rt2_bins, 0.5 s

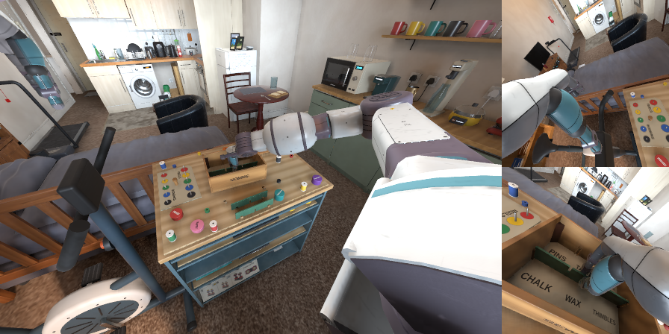R 703 -493 53, 7 -2 -100, 90 -42 7, 0, tips 22 47 153, 31 67 154, 5 67 154. L 831 -41 491, 0 0 -100, -100 0 0, 119, tips 22 14 152, 30 -130 154, 6 -130 154. Camera 179 -62 621, 52 -56 -64, -73 -68 0

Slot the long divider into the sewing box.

0 128 128 125 128 128 128 255 127 107 137 130 141 134 127 134 131 128 128 128 128 128 128 0 128 128 128 128 128 128 128 128 128
